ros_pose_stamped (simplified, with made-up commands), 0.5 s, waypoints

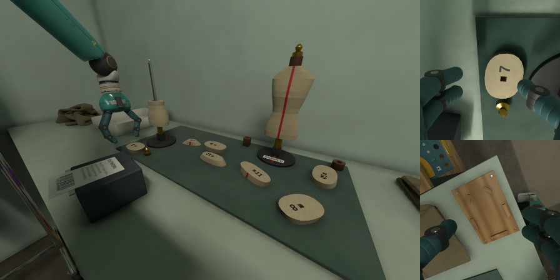R 364 -399 1091, 0 0 -100, -100 8 0, 72, tips 0 -46 146, 12 44 146, -12 44 146. L 217 629 866, 2 -18 -98, 97 23 -3, 60, tips 0 39 145, 12 -37 146, -12 -38 146. Base. Head 52 24. Camera 165 72 1056, 57 72 -40, 78 -62 0
right_pose: {position: {x: 0.3636, y: -0.3985, z: 1.0911}, orientation: {x: 0.677, y: -0.736, z: 0.001, w: 0.000}}
right_gripper: {position: 0.0724}
right_thumb: {thumb_x: 0.0000, thumb_y: -0.0458, thumb_z: 0.1456}
right_index: {index_x: 0.0115, index_y: 0.0437, index_z: 0.1465}
right_middle: {middle_x: -0.0115, middle_y: 0.0437, middle_z: 0.1465}
left_pose: {position: {x: 0.2167, y: 0.6288, z: 0.8661}, orientation: {x: 0.617, y: 0.782, z: -0.065, w: 0.061}}
left_gripper: {position: 0.0600}
left_thumb: {thumb_x: 0.0000, thumb_y: 0.0392, thumb_z: 0.1451}
left_index: {index_x: 0.0115, index_y: -0.0374, index_z: 0.1465}
left_middle: {middle_x: -0.0115, middle_y: -0.0384, middle_z: 0.1465}
base: {forward: 0.0000, left: 0.0000, turn_left: 0.000}
head: {pan: 0.900, tilt: 0.415}

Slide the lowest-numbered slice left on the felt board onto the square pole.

right_pose: {position: {x: 0.3635, y: -0.3985, z: 1.0913}, orientation: {x: 0.677, y: -0.736, z: 0.001, w: 0.000}}
right_gripper: {position: 0.0727}
right_index: {index_x: 0.0115, index_y: 0.0441, index_z: 0.1465}
right_middle: {middle_x: -0.0115, middle_y: 0.0441, middle_z: 0.1465}
left_pose: {position: {x: 0.2342, y: 0.6280, z: 0.8311}, orientation: {x: 0.613, y: 0.785, z: -0.065, w: 0.061}}
left_gripper: {position: 0.0605}
left_thumb: {thumb_x: 0.0000, thumb_y: 0.0395, thumb_z: 0.1451}
left_middle: {middle_x: -0.0115, middle_y: -0.0380, middle_z: 0.1473}
base: {forward: 0.0000, left: -0.0001, turn_left: 0.000}
